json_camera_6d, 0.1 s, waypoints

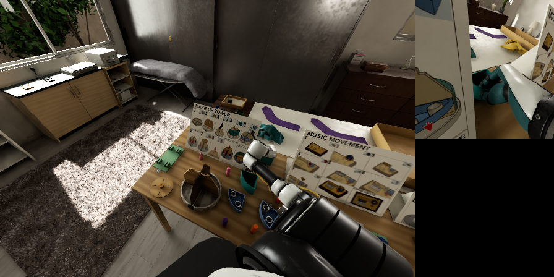R 332 89 890, 2 42 91, 95 -28 11, 0, tips 14 38 124, 24 51 126, 4 52 125, -10 40 63, -21 39 57. Base. Head -34 43. Camera 741, 0 -73 -68
{"arm": {"position": [0.332, 0.089, 0.890], "rotation": [-0.302, -0.860, 0.410, 0.953, -0.282, 0.110], "gripper": 0.000, "thumb": [0.014, 0.038, 0.124], "index": [0.024, 0.051, 0.126], "middle": [0.004, 0.052, 0.125], "ring": [-0.010, 0.040, 0.063], "little": [-0.021, 0.039, 0.057]}, "base": [0.000, 0.000, 0.000], "head": [-0.600, 0.749]}

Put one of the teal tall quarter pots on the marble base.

{"arm": {"position": [0.332, 0.080, 0.882], "rotation": [-0.297, -0.861, 0.414, 0.955, -0.275, 0.112], "gripper": 0.000, "thumb": [0.020, 0.072, 0.106], "index": [0.018, 0.032, 0.117], "middle": [0.004, 0.037, 0.115], "ring": [-0.010, 0.040, 0.062], "little": [-0.021, 0.039, 0.056]}, "base": [0.000, 0.000, 0.000], "head": [-0.600, 0.750]}
